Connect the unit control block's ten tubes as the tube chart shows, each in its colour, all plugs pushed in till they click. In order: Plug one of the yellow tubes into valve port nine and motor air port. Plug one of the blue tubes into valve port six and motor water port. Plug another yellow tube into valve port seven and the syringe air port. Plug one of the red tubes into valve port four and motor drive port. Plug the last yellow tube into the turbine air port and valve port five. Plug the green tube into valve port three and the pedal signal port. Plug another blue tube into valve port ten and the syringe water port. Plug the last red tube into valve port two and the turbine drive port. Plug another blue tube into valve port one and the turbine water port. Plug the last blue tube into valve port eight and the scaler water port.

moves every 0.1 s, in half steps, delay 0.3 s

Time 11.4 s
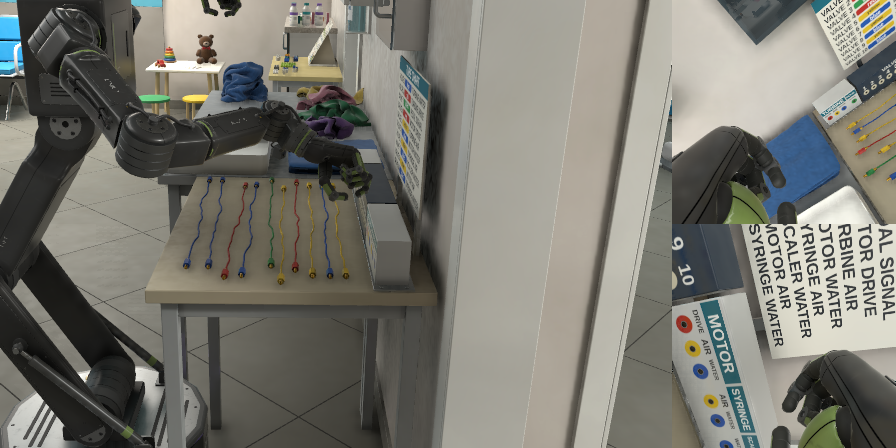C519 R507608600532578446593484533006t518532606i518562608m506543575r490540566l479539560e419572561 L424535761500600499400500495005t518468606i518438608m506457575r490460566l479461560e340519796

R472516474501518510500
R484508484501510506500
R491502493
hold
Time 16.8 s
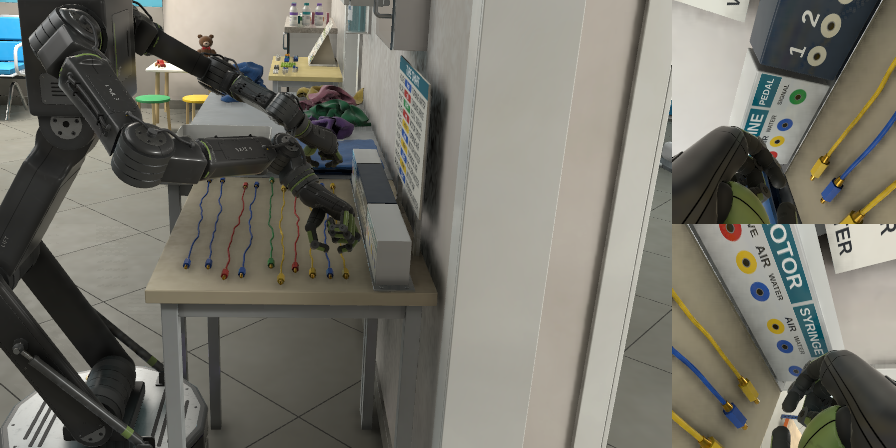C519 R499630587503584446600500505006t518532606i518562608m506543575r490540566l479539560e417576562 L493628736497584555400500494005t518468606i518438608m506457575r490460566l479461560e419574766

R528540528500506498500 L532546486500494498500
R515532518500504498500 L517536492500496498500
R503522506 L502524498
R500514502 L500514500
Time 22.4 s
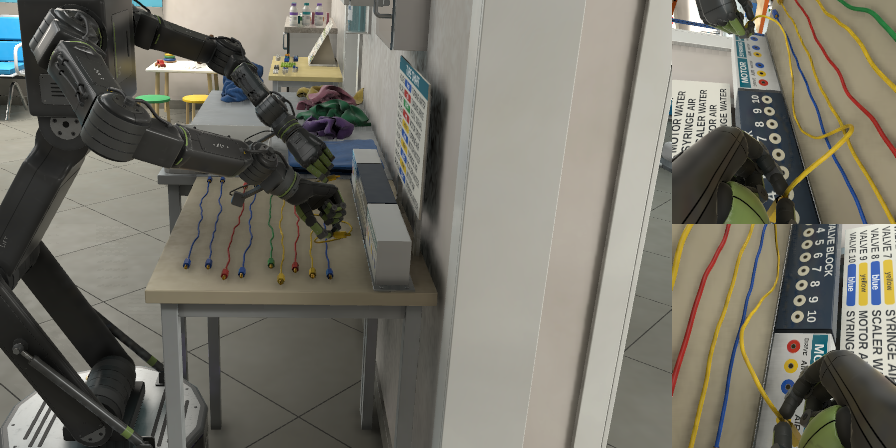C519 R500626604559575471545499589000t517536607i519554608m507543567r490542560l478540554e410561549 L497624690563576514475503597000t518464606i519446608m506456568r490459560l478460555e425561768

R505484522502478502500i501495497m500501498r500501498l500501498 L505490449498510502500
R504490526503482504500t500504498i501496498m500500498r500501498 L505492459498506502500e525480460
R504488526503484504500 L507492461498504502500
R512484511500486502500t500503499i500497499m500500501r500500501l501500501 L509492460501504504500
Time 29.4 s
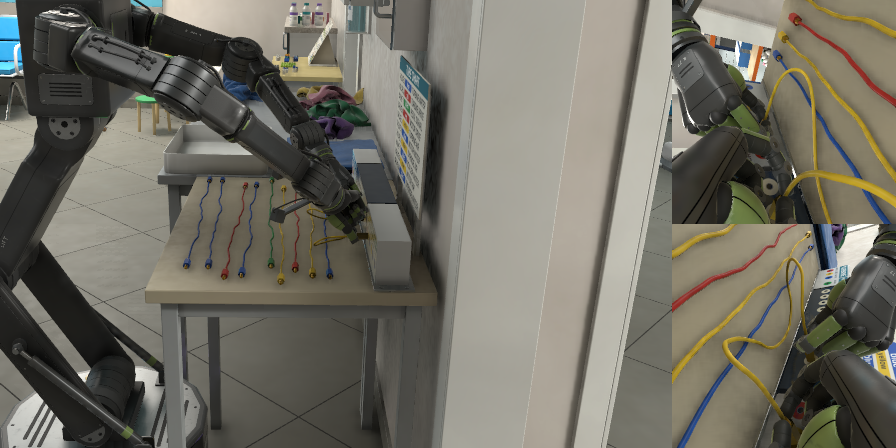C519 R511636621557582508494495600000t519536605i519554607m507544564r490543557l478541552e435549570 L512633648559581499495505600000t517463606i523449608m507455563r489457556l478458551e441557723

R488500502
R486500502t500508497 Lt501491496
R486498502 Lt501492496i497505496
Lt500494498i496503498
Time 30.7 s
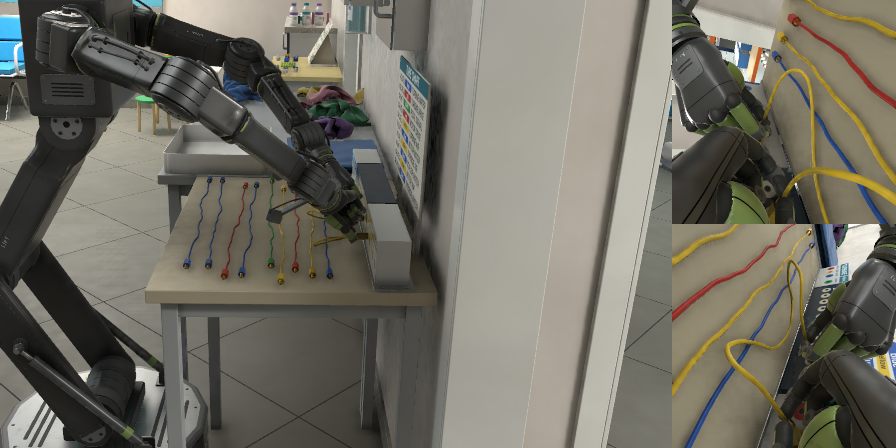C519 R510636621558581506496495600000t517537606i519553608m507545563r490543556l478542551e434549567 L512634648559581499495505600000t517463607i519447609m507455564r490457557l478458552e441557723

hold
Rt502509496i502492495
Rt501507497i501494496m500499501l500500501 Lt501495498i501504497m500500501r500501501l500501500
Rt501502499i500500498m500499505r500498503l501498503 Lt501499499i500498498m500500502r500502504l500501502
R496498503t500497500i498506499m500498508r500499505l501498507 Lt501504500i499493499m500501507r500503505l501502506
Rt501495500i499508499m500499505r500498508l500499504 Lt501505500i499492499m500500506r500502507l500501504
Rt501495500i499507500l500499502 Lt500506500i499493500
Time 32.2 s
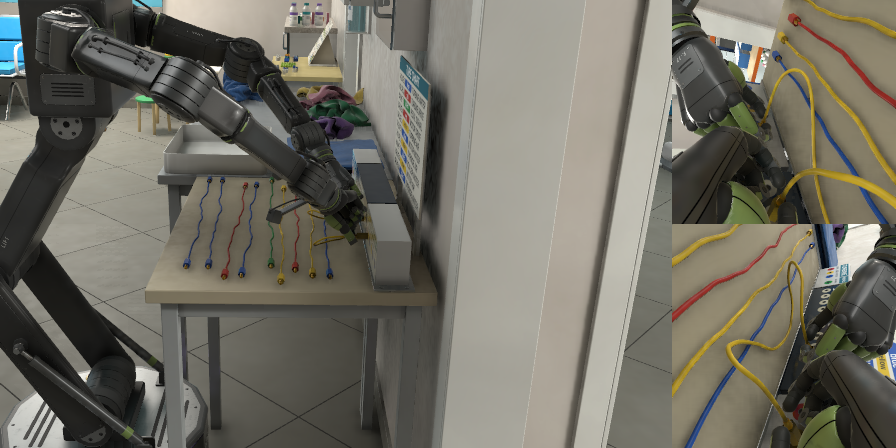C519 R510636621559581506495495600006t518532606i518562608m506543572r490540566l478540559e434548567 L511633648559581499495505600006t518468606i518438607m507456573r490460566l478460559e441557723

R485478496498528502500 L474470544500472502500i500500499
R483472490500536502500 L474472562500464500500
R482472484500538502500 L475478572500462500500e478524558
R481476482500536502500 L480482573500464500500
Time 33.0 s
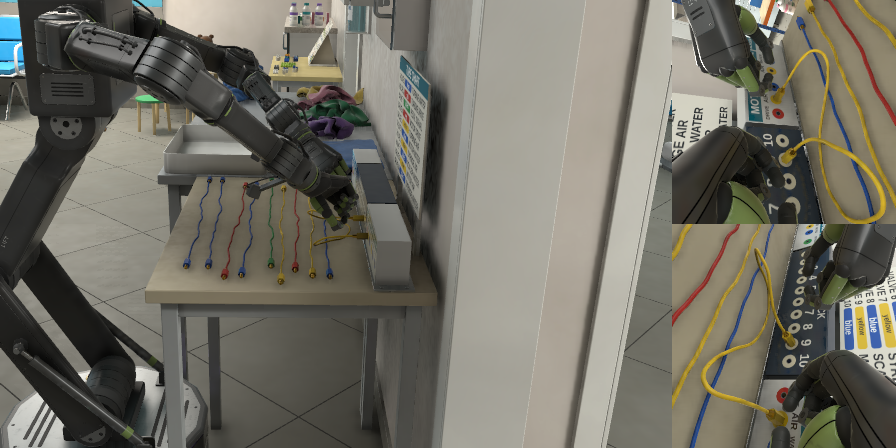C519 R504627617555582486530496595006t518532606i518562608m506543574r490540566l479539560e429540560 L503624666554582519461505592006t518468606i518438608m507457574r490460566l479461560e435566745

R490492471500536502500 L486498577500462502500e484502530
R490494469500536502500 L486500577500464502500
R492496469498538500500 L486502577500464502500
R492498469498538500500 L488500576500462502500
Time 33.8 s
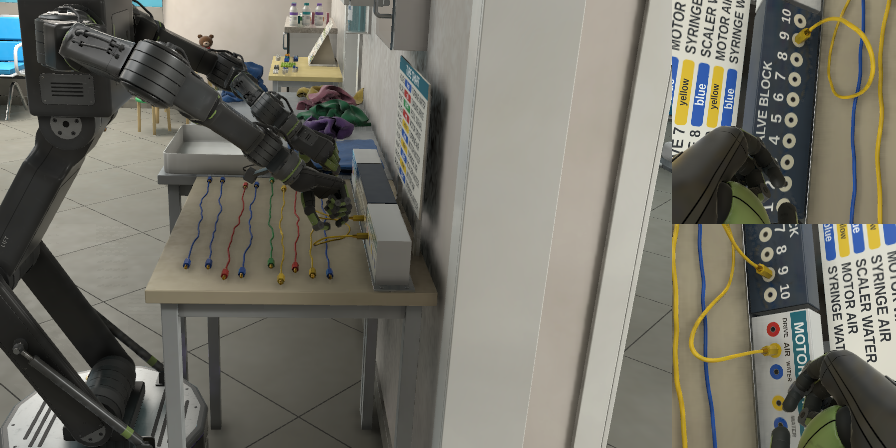C519 R499624603537583458577497564006t518532606i518562608m506543574r490540566l479539560e425541556 L496623700533583544417503556006t518468606i518438608m507457574r490460566l479461560e425571760

R498508470498538500500 L492508576500464502500e488504514
R498512472498538502500 L492510576500464502500e489502512
R502512473500536502500 L494512575500462502500
R503516479500532502500 L497516569500466502500
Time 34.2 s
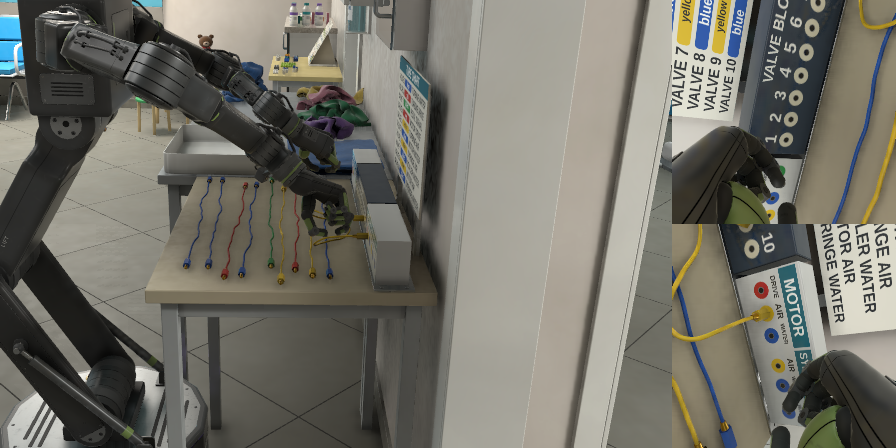C519 R498625595523584451592498539006t518532606i518562608m506543574r490540566l479539560e427542558 L493625717519584551405502531006t518468606i518438608m507457574r490460566l479461560e422571765

R504514487500526500500 L501516550502474502500
R503508495500518500500 L502514532502482502500
R500504498500510500500 L502506512
L498500502500498500500
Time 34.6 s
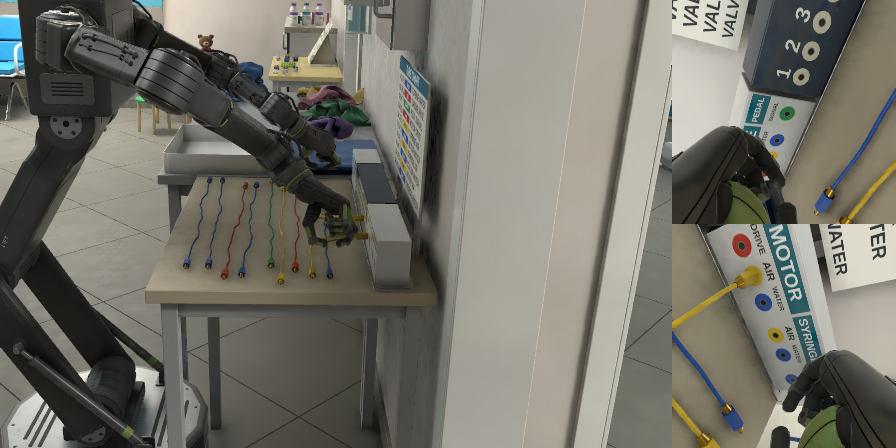C519 R498629589507584446599500513006t518532606i518562608m506543574r490540566l479539560e430545562 L492628733503584554400501504006t518468606i518438608m507457574r490460566l479461560e419572768

hold
hold
hold
hold
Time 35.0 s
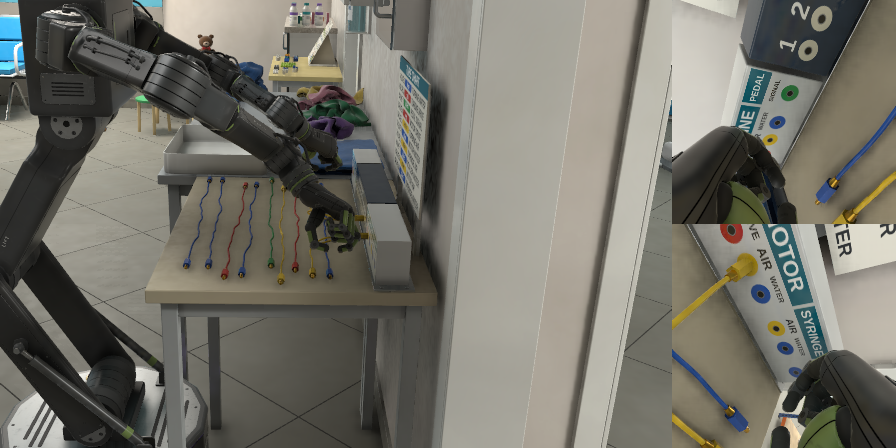C519 R499631588502584446600500504006t518532606i518562608m506543574r490540566l479539560e432547564 L492630737498584554400500496006t518468606i518438608m507457574r490460566l479461560e419573767

L502498500
R498496498
L500496500
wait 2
R491532525500514500500 L498532482500496500500
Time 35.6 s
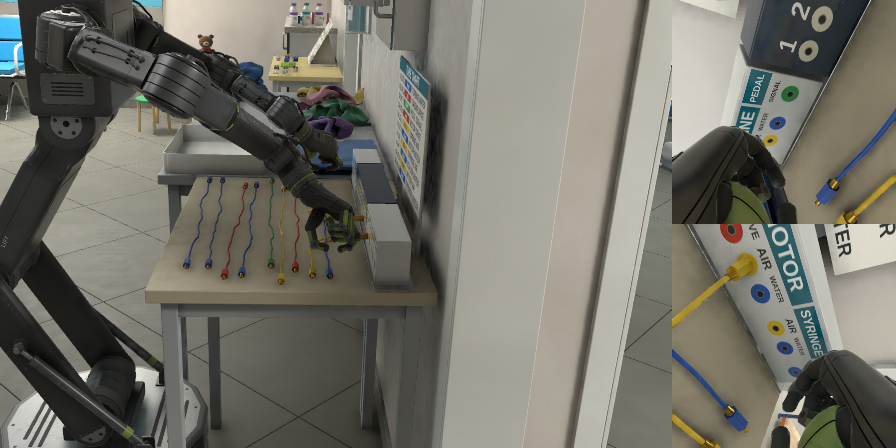C519 R499631588502584446600500504006t518532606i518562608m506543574r490540566l479539560e432547564 L493630737498584554400500496006t518468606i518438608m507457574r490460566l479461560e420573767

R484562547500528500500e537548568 L495562466500492500500
R487556538498522500500 L496556472500494500500
R496530513 L499530492
R496516501 L496516501
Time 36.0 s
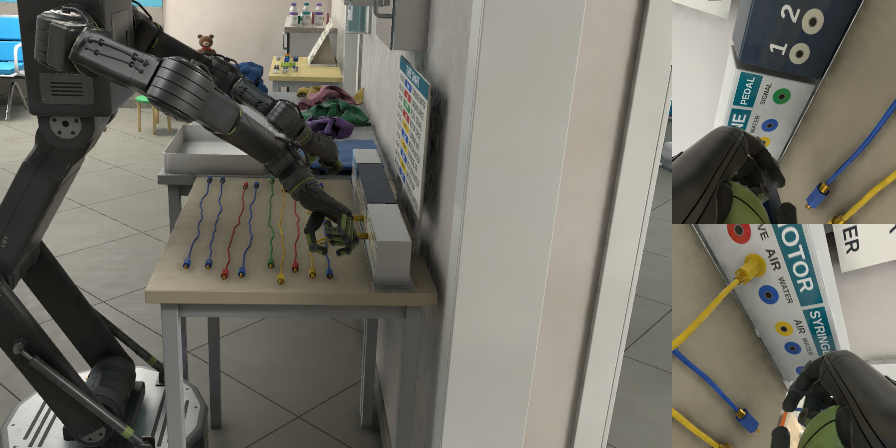C519 R497636591498584446600500497006t518532606i518562608m506543574r490540566l479539560e433549566 L492635734496584554400500494006t518468606i518438608m507457574r490460566l479461560e420574765

R496510501 L496510499
L496506499
hold
hold
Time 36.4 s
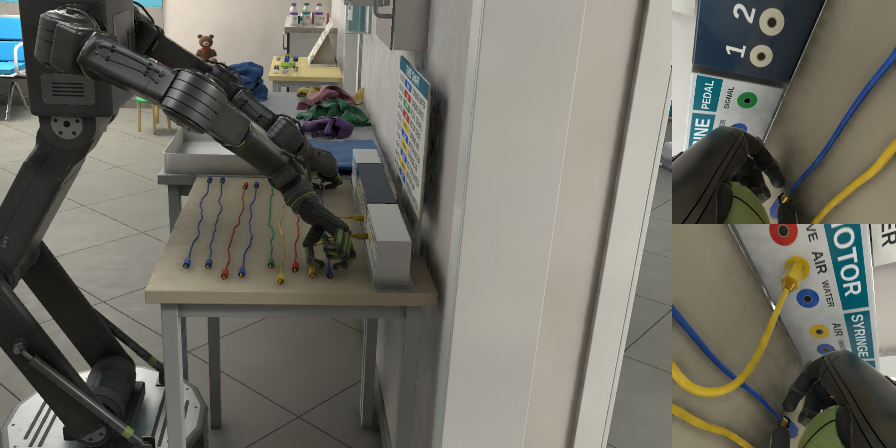C519 R496643594494583445600500490006t518532606i518562608m506543574r490540566l479539560e437555574 L493642732495584554400500492006t517468606i518438608m507457574r490460566l479461560e421579759

Rt499505500i500495500 Lt500496501i500504501
hold
Rt500504500i501495500 Li501505500
Ri500495500m500501501 Lt501498500i501505500
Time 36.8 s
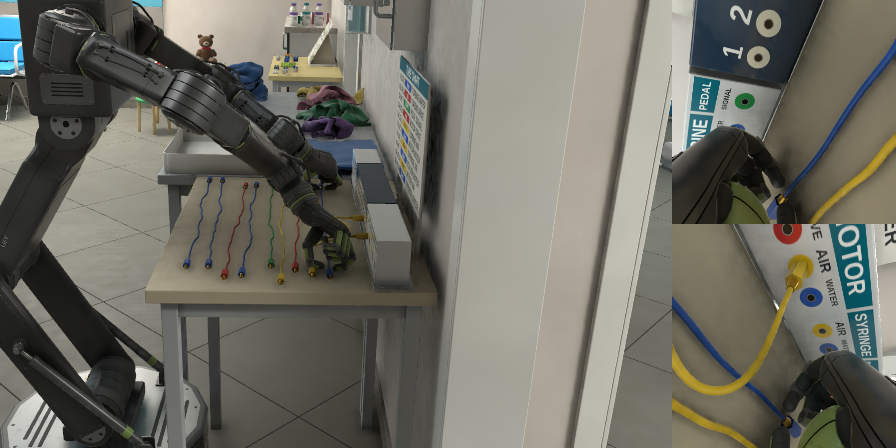C519 R496643594494584445600500490006t518532606i518562608m506543574r490540566l479539560e437556574 L493642732495584554400500492005t517468606i518438607m507457574r490460566l479461560e421579759

Rt500501500i500495500 Li501505500
Rt500497500i501495499 Lt500503499i500505500
Ri501495499 Lt501502499i499500500
Rt500499500i500499499 Lt500499499i500502499m500500499r500500499l500499499
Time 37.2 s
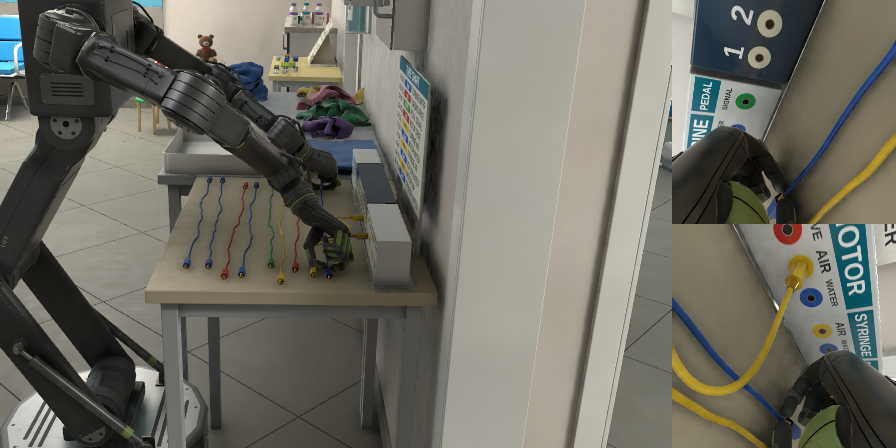C519 R496643594495584445600500490000t518536606i519556608m506543574r490540566l479539560e437556574 L493642732496584554400500492000t517464607i519444608m507457574r490460566l479461560e421579759

Rt500504499i500498499m500500499r500500499l500501499 Lt501494498i501504498m500500497r500500497l501500497
Rt501507497i501496497m500500497r500500497l501500497 L496502503t501494498i501505498l501500497
R498498498t501507497i501494497l501500497 Lm500500497r500500497l501499497
R497498496t501507497m500500497r500500497l501501497 L497502506t501494497i501506497m500500497r500500497l501499497
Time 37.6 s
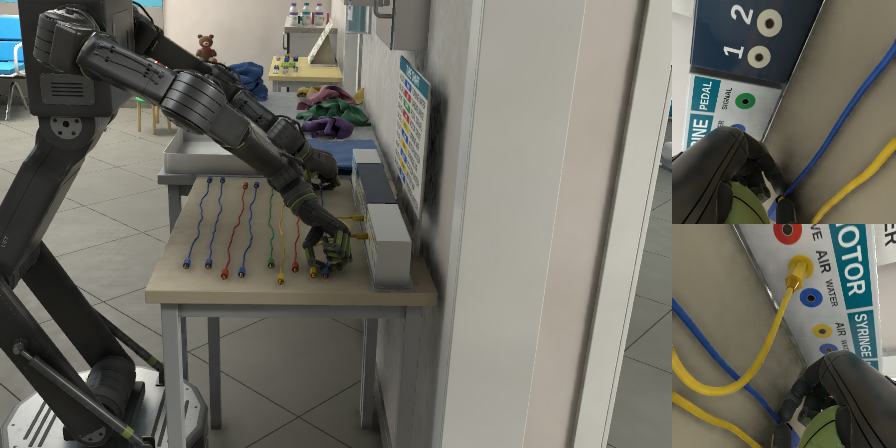C519 R496643594495584445600500490000t517534606i519552608m506544574r490540566l479539560e437556574 L493642732496584554400500492000t517465606i519445607m507457574r490460565l478461559e421579759

R497498496m500500497r500500497l501501497 Lm500500497r500500497
Rm500500497r500500497 L495502507m500500497r500500497l500500498
Rt501508497m500500497r500500497l500500498
Lm500500497r500499497l500500498
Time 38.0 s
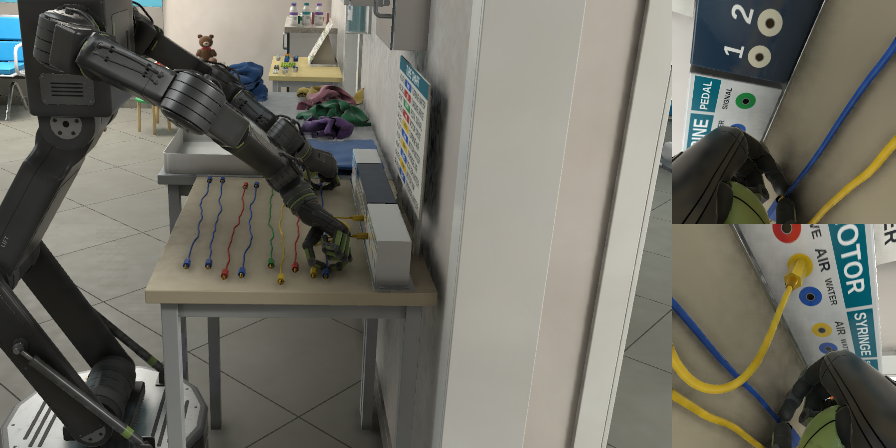C519 R496643594495584445600500490000t517535607i519552608m506544571r490540562l479540556e437556574 L493642732496584554400500492000t518465606i519446607m507457570r490460561l479460555e421579759

Rm500500497r500501497l500500498
Rt501507497i501495497m500500498r500501499l500500499 Lm500500497l500499498
R498496498t500503498i500501499m500500502r500500502l500500502
Rt500498499i499507499r500500504l500499505 Lm500499498r500499499l500499499
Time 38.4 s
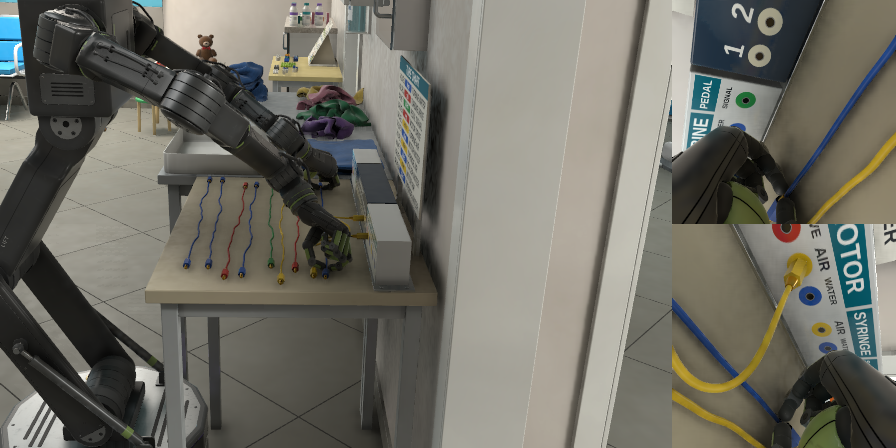C519 R496643594495584445600500490000t518535607i519552608m506544567r490540559l479540553e437556574 L493642732496584554400500492000t518464606i519446607m507457566r490460558l479460552e420579759

R500494498t500497500i499509500m500500507r500500507
Rt500496501i499508501
R498492502m500499504l500500502 Lm500499499r499498499l500499500
R496486503t500499500i500501500m500500502
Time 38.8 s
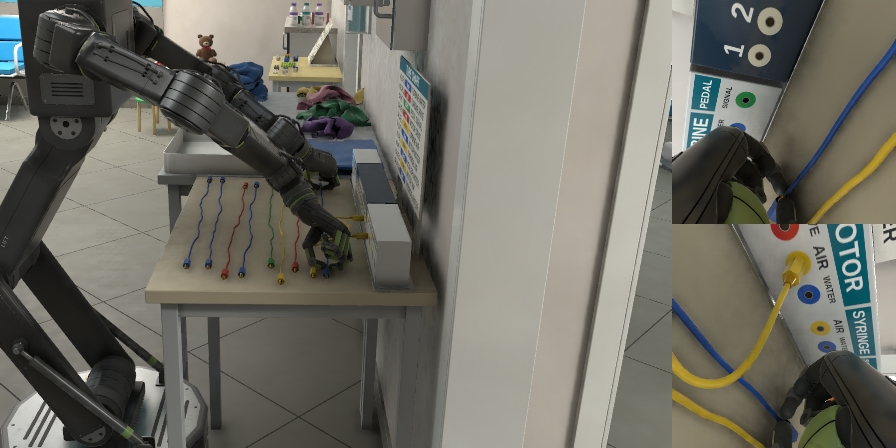C519 R496643593494583445600500490000t518535606i519556607m506544569r490540561l479539556e436555573 L493642732496584554400500492000t518464606i519446607m507456564r490459557l478459551e420579759

R498476502l500500502
R500470498500496500500
R499464490500486500500
R500460484500480500500
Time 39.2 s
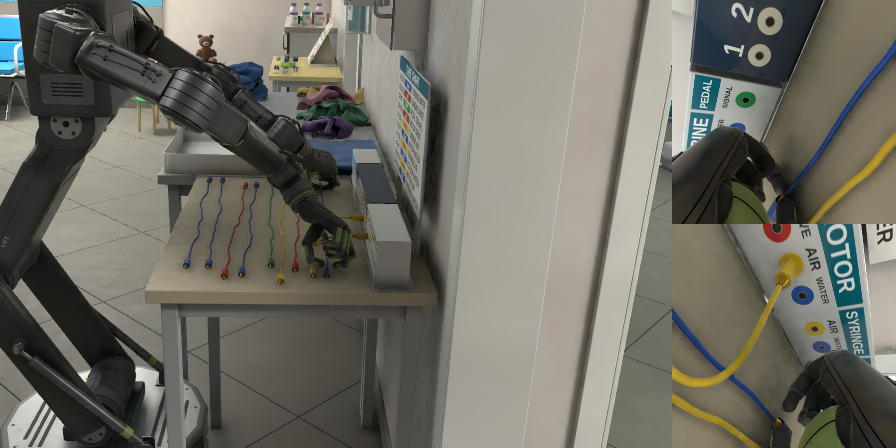C519 R496641593495584445600500490005t518532607i518562608m506543574r490540566l478539559e436555573 L493642732496584554400500492000t518464606i519446607m507455563r490457556l478458551e420579759

R500462482500480500500e481466464
R500470488500484500500
R499484496
R498494500
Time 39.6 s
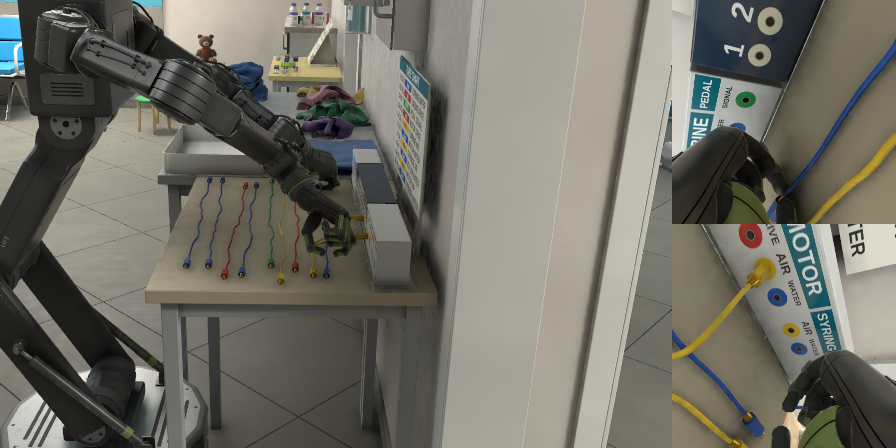C519 R497633591501584445600500501006t518532606i518562608m506544574r490540566l478539560e434550567 L493642732496584554400500492000t518465606i519446607m507455562r490457556l478458551e420579759

hold
hold
R495514511500516500500
R495532521500532500500
R493538525500536500500
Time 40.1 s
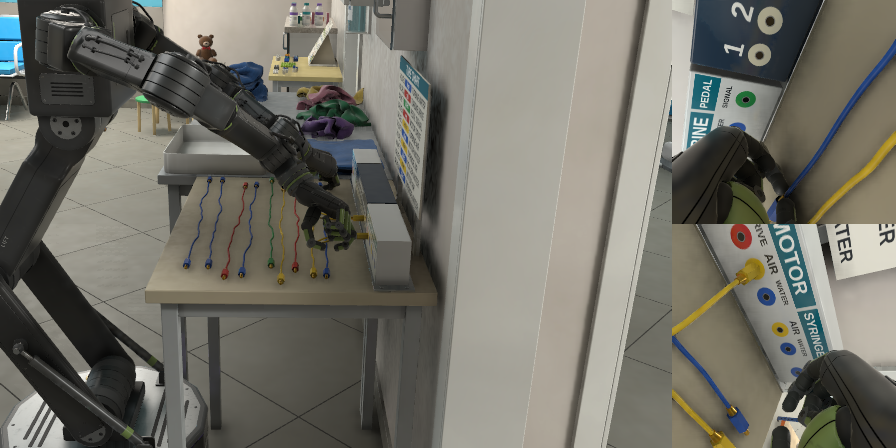C519 R497631590503584445600500506006t518532606i518562608m506544574r490540566l478539560e432546564 L493642733496584554400500492000t518465606i519446607m507455562r490457556l478458551e420579759

R493534523500534498500
R494530515500522498500
R497522506
R498516500
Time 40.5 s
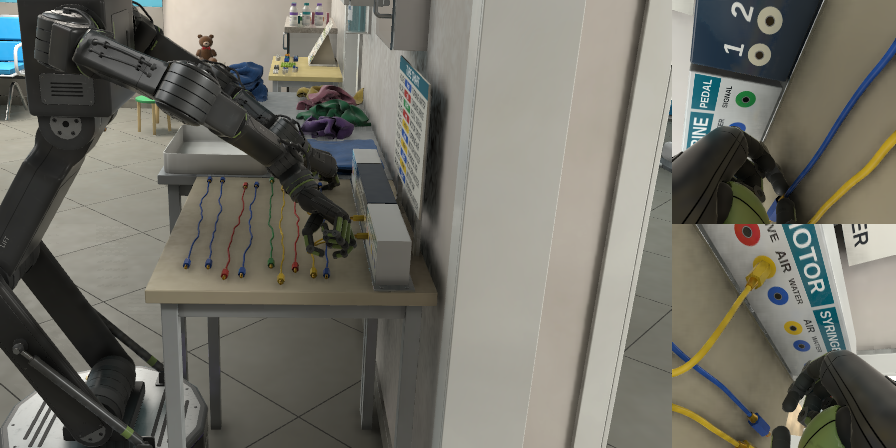C519 R496637593493584446599500488006t518532606i518562608m506544574r490540566l478539560e436552571 L492642733496584554400500492000t518465606i519446607m507455562r490457556l478458551e420579759

R500510500e505502509
R498504500 Le504496499
hold
hold
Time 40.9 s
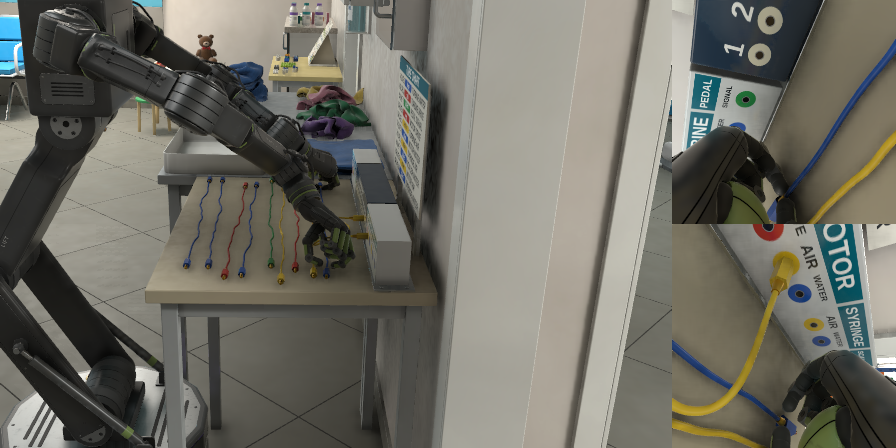C519 R495642594488584447598500478006t518532606i518562608m506544574r490540566l478539560e437557576 L492642733496584554400500492000t518465606i519446607m507455562r490457556l478458551e420579760

hold
R500500498
R501502496t500505500i500495500
R501502496
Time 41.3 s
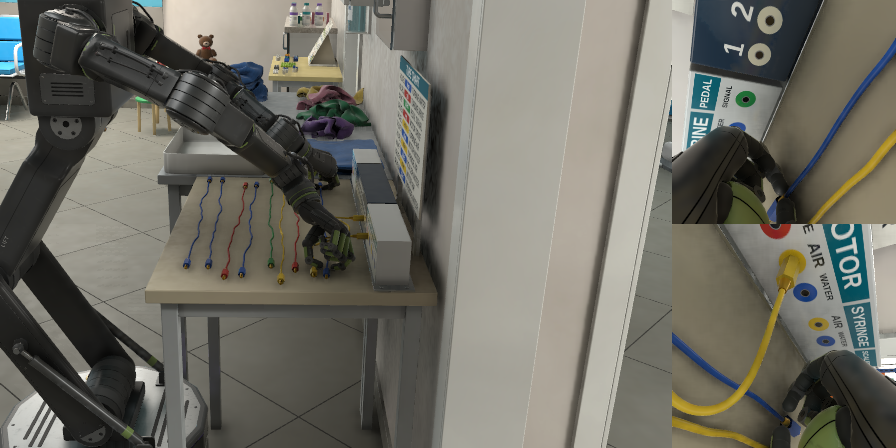C519 R495643594488584447598500478006t518532606i518562608m506544574r490540566l478539560e438556577 L492642733496584554400500492000t518465606i519446607m507455562r490457556l478458551e421578760

Ri501495500
Ri501495500
Ri501495500
Rt500497500i500499500
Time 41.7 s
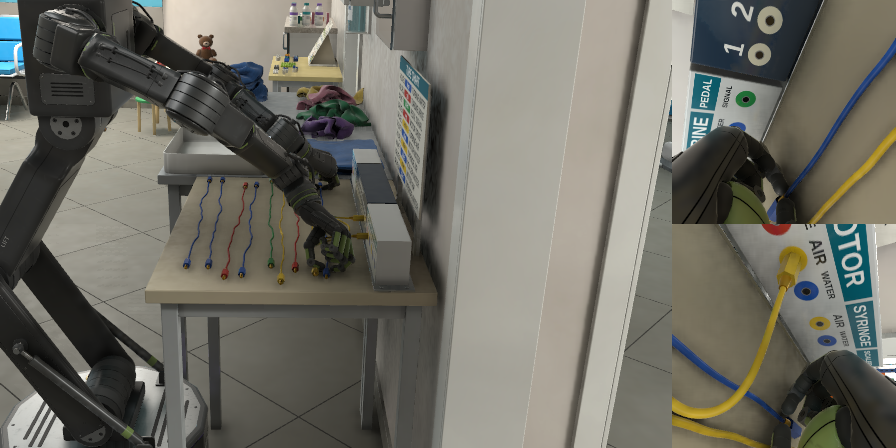C519 R496644594488584447598500478000t518536606i518558608m506544574r490540566l478539560e438557577 L492642733496584554400500492000t518465606i519446607m507455562r490457556l478458551e421578760

Rt500501498i500497498m500500499l501500499
Rt501505497i501495497m500500497r500500497l501500497
Rt501506497i501494497
R496498499m500500497r500500497l501500497
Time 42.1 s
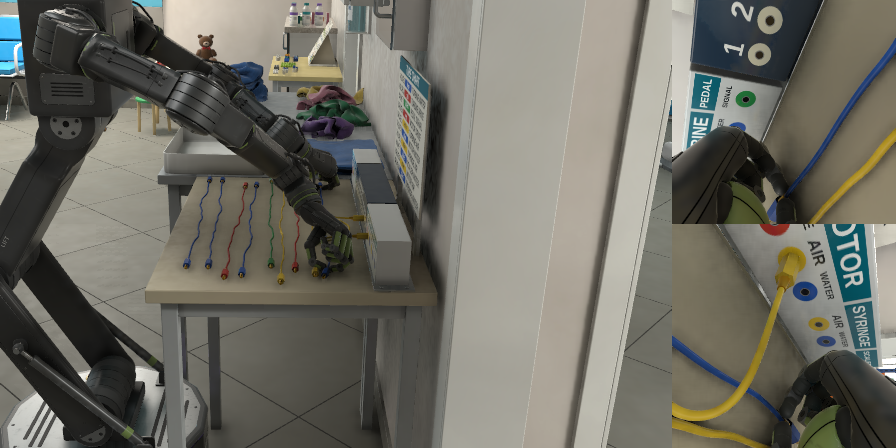C519 R496644594488584447598500478000t517535607i519555608m506544574r490540566l478539560e438557577 L492642733496584554400500492000t518465606i519446607m507455562r490457556l478458551e421578760

R495500497m500500497r500500497l501501497
R497500496m500500497
Rm500500497r500500497l500500498
Ri501494497m500500497r500500497l500500498
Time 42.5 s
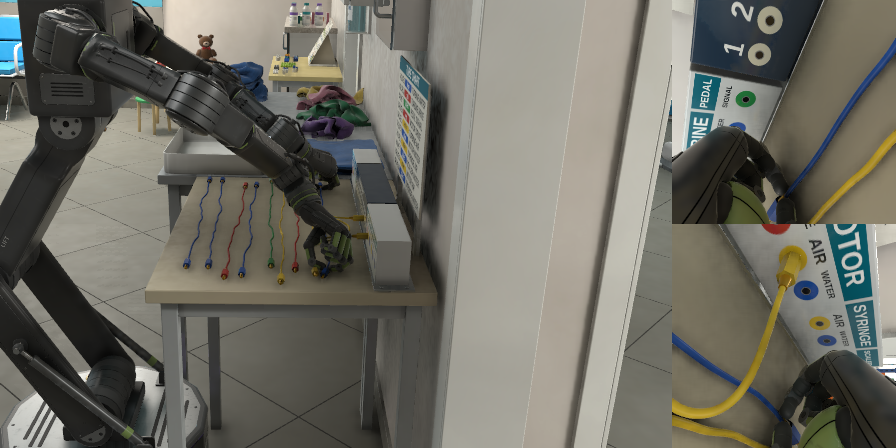C519 R496644594488584447598500478000t518536606i519554607m506544571r490540563l479539557e438557577 L492642733496584554400500492000t518465606i519446607m507455562r490457556l478458551e421578760

hold
Rm500500497r499501498l500501498
hold
hold
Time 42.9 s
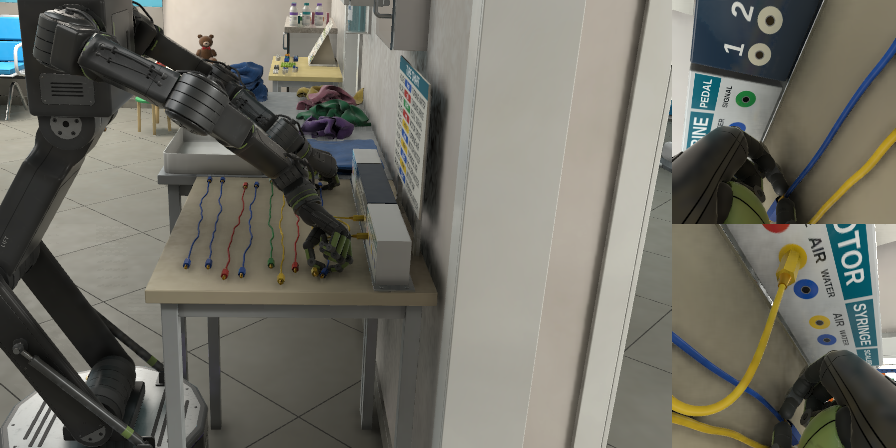C519 R496644593488584447598500478000t518536606i519554607m507544567r491540559l479540553e438557576 L492642733496584554400500492000t518465606i519446607m507455562r490457556l478458551e421578760

Rt500506497m500501498r500501499l500501499
hold
R496490499496498501500 L494494503504502499500
R492478499488494504500t500506498i501495498r500501499 L490480501512506500500i501505498
R478468501478490503500t500505498i501496498 L471468498520510501500t500495498i500504498
R456464504472484504500t500503499i500497499m500500501r500501500l500500501 L447464493528516500500t500497499i500502499m500500501r500500501l501501501
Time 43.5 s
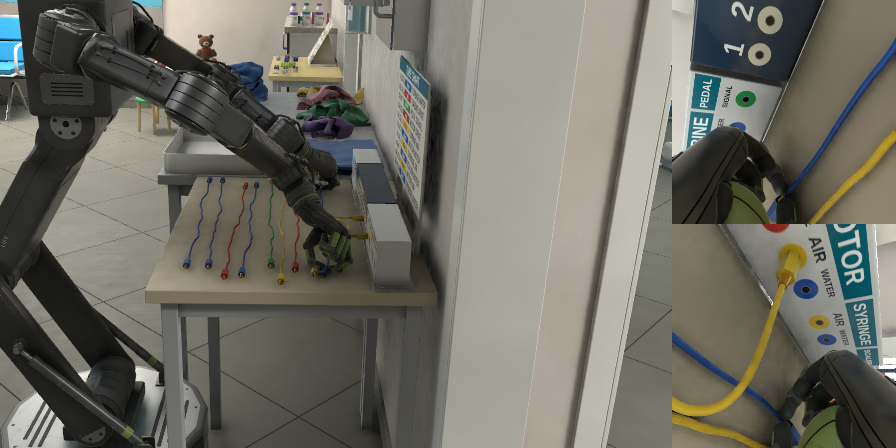C519 R496644593488584447598500478000t518536606i519554607m507545563r490541557l478541551e438557576 L492642733496584554400500492000t518465606i519446607m507455562r490457556l478458551e421578760

R434470503474480504500m500500503r500500502l500499502 L424472492526520498500m500501503r500501502l501501502
R422480503482478502500m500499503e491488479 L410482490518522500500r500501502e476498534
R432490505492476501500t501504498i501496498e489488477 L423488486508526501500e479492535
R461492507498474500500 L455488480502532502500t500496498i501504498
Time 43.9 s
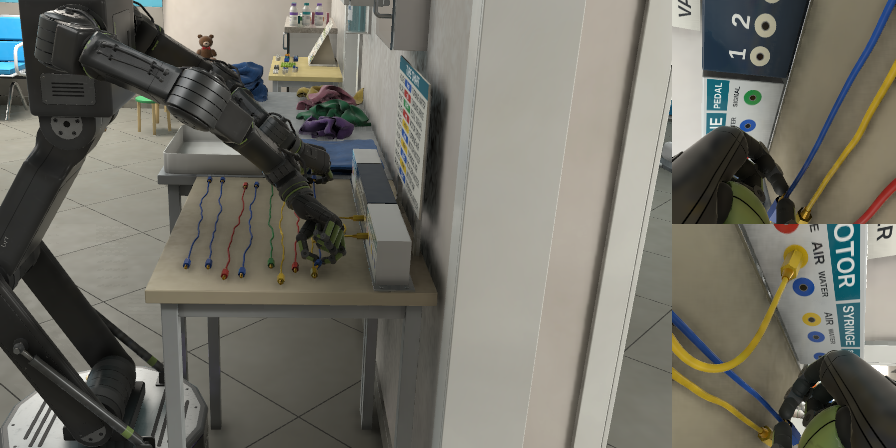C519 R491638593491575435599500486000t518536606i519554608m507545563r490542556l478541551e438554576 L487637732500575566400500500000t518465606i519446608m507455563r490457556l478458551e420577762

R483492510502474500500t500505498m500501499r500500499l501501499 L480486474498538502500
R492492513504472499500t500504498i500497498l501501500e477500467 L494484473498538502500t500497499i500503499
R494490513504472499500t500503499m500500501r500500501l501500501e475500465 L498484472498538502500t500498499i500502499m500500501r500500501
R494488513504470499500m500499502e475498467 L498484470497538505500m500500502l500501501
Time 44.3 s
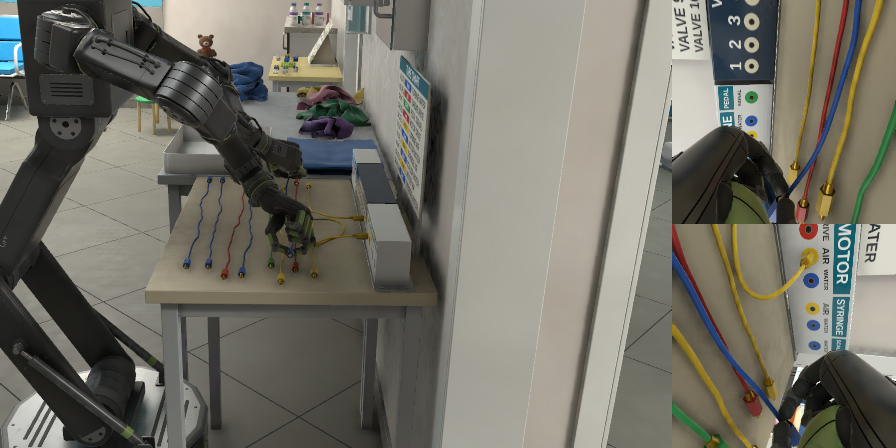C519 R478635594504570429600499505000t518536606i519554608m507544566r490542558l478540553e436551570 L472633729515570570402500521000t518464606i519446608m507456565r490458558l478459553e415576769

R496486513506468499500r500500502e471496464 L502484467496538503500r500500501
R498486514506468499500m500500502l500499501e471494466 L506486467496538503500r500500501l501501501
R502486514506468497500e471492468 L508486467498538502500
R506486515506466497500r500499501e467496466 L512486466498538502500
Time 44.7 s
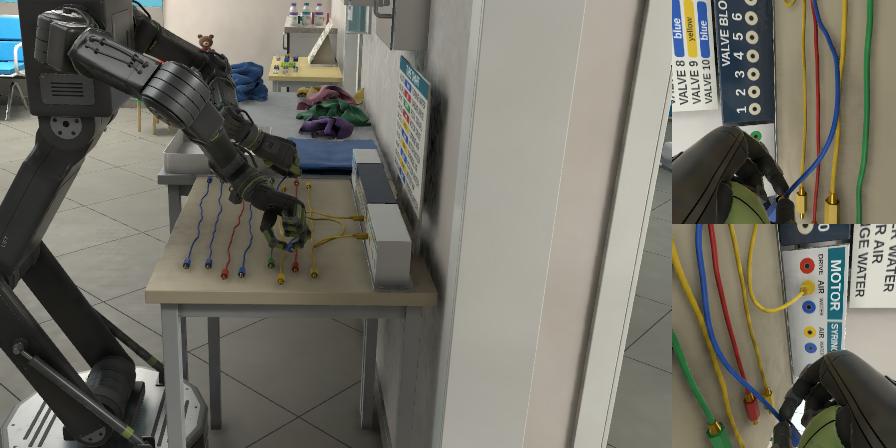C519 R477633597520572433596498527000t517536607i519554608m507544566r490542559l479541553e431551563 L472630723533571562412498548000t517465606i519446608m507456566r490458559l478459553e413571774

R508484515506466499500e463496463 L513486464496538503500t501497499
R512482513506464499500e468490470 L515486462496540503500i501503498l500499500
R516484512506462499500e474480475 L517484459496538503500t501496498m500500499r500500499l500499499
R518484512506462497500t501504498i501496498m500500499r499501499l500501500e477480479 L521486459498536502500i501504498m500500498r500500498
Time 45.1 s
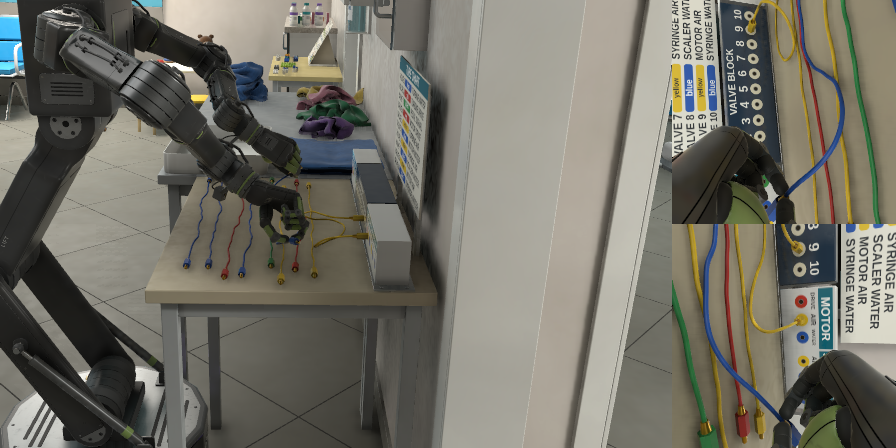C519 R479630601536574443587495550000t517536607i519554608m507544568r490542560l479540554e424549556 L475628715548573549430498571000t517464606i519446608m507456567r490458560l479460554e413566777

R519486509506462497500l500501499 L523488459498534502500t500495498m500500497r500499497l500499498
R523486509508462499500t501505498i501495498m500501498r500501498l500501498 L523488459496532503500
R526486511508462499500t500506497i501495497m500500497r500501497 L525486458496528501500t501495498i501505497m500499498r500499498l500499498
R526486511508462497500m500500497l500501498 L526486456498526500500t501495498
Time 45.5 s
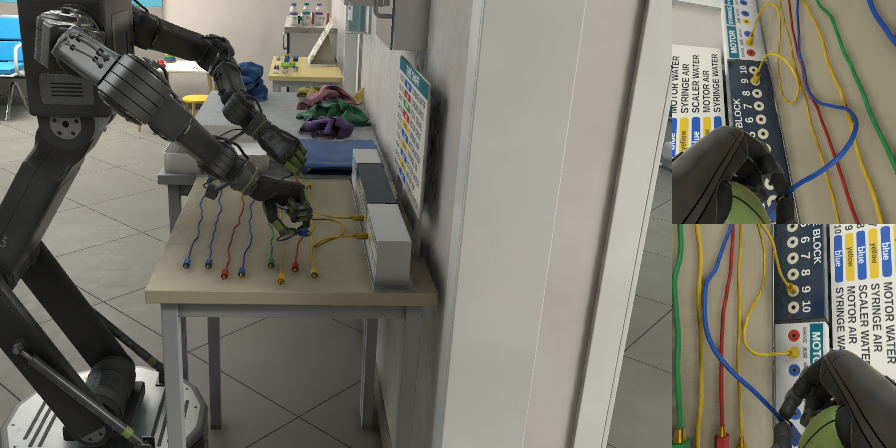C519 R483627605551576459570492571000t518536607i519554608m507544568r490541560l479540554e418546550 L480625705558574533453498588000t518464606i519446608m507456566r490458559l478459553e416561778

R526486513508462499500m500500498r500501498 L528486454498524502500t501496498i500504497
R528488510506462501500 L530488456499522504500t501497499i500503498m500500501r500500501l501501501
R532488512506462503500 L534488453497520506500i500503499m500501503r500501502l501501502
R532490514509462505500 L538488452497518508500r500501503l501501503
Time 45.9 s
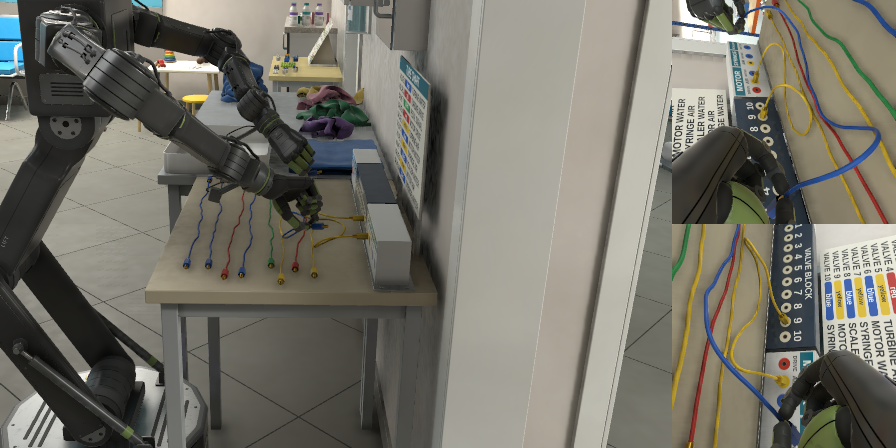C519 R489624608562576482543487589000t517536607i519554608m507544564r490543557l478542552e413544546 L487622693563576516476499597000t517464606i520446608m507455563r490457556l478458551e424555772

R534490514509462507500 L542490450499514508500m500501503
R536492511507462507500 L545490445499510510500
R534490514505468507500e535530532 L545492447497506510500
R528492514505478507500e535520532 L541492460499502508500
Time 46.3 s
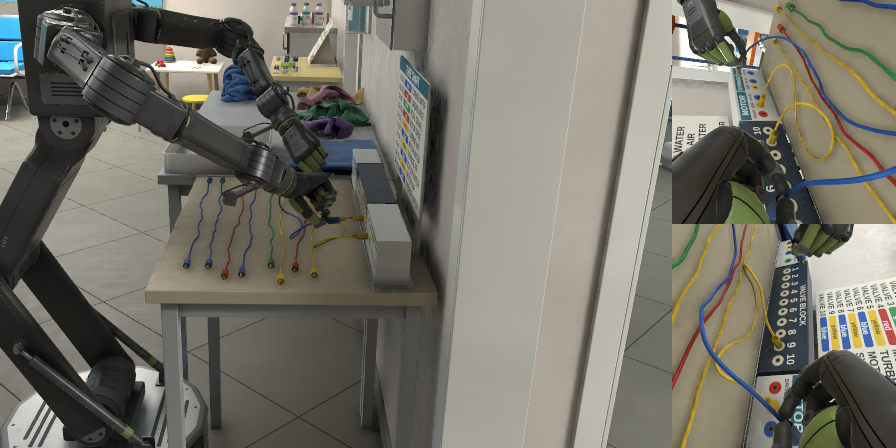C519 R497622611562578504516483597000t517536607i519554608m507544564r490543556l478542551e414549548 L495620682561579506491500600000t517464606i519446609m507456566r490458559l479459553e434545760

R518494512503488506500 L525494476
Rt501505498 L509492493
Rt500503498i500497498m500500501r500499501
Rm500500502r500499502l501499502
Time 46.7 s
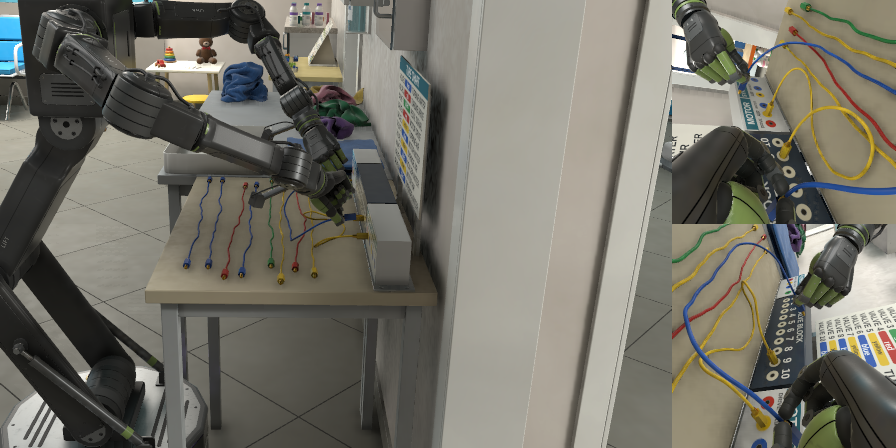C519 R504622613556581518498480598000t517536607i519554608m507544564r490543556l478542551e419553553 L504620672556583503495500600000t517464606i519446609m507456567r490458560l479459554e441534744

Rm500500503r500499503
Rt501503499l501499502
hold
L496500501
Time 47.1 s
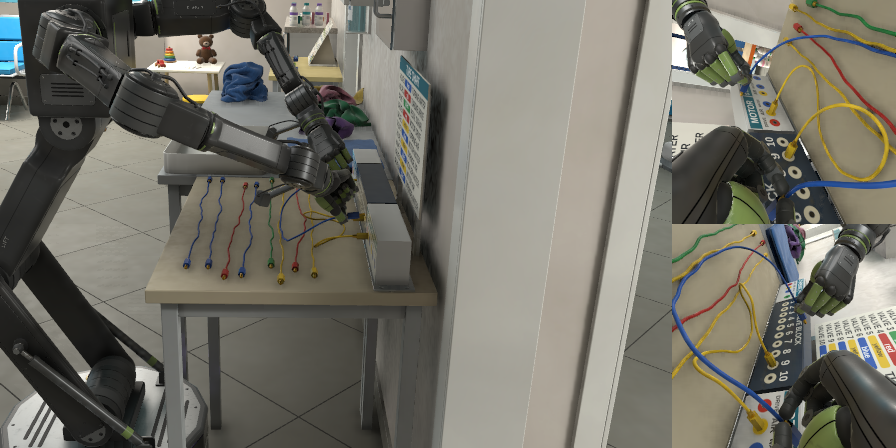C519 R505621614555581519496479598000t517536606i519554608m507544564r490542557l478542552e421553554 L505619671556583503494500600000t517464606i519446609m507456567r490458560l479459554e442532741

Rm500500501r500500501l500500501 L494500501
hold
hold
R498500502 L498500502
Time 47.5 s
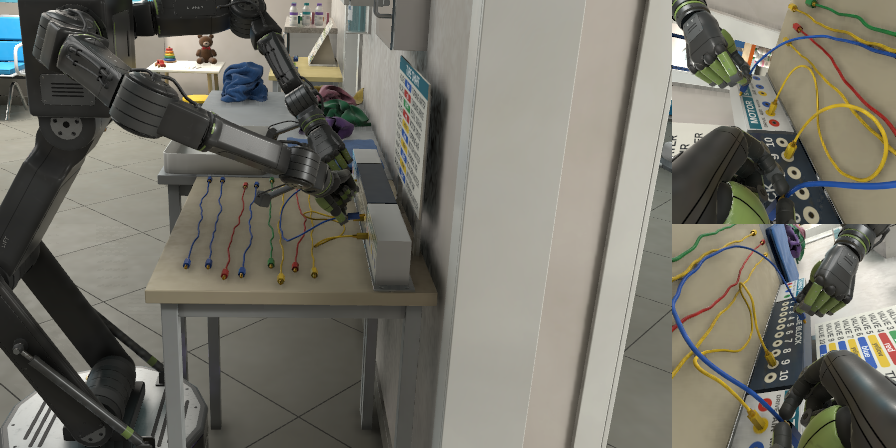C519 R505621613555581519496479598000t518536607i519554608m507544567r490542560l479541554e421553554 L505619670556583503494500600000t517464606i519446609m507456567r490458560l479459554e442532741

R498510500500498502500 L496510503499500504500
R496524503499496506500 L494526501499500508500
R500540502497494510500 L500542500499500510500
R504550501498492514500 L502552502500500512500e509510436
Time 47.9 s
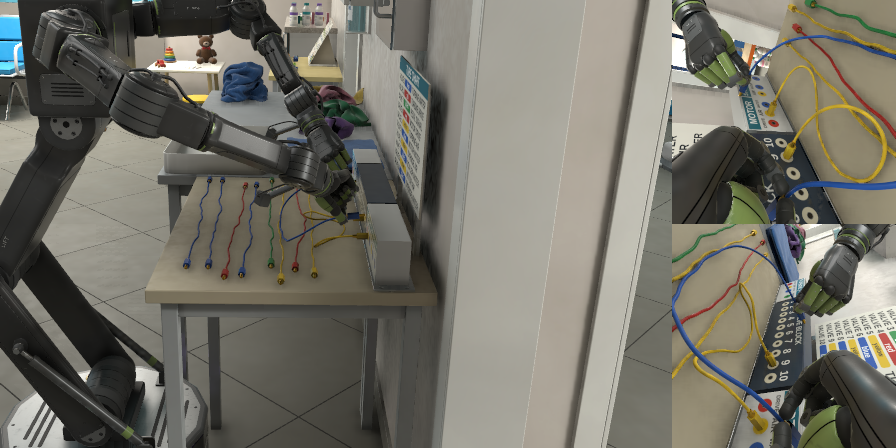C519 R505622614555581519496479598000t518536607i519554608m507544567r490542560l478541555e421553554 L505619671556583503494500600000t517464606i519446609m507456567r490458560l479459554e442533741

R505544503500494512500 L504542501500500512500e506524457
R503530504499496508500 L501532504499500510500e505528475
R498512502499498504500 L499514504
hold
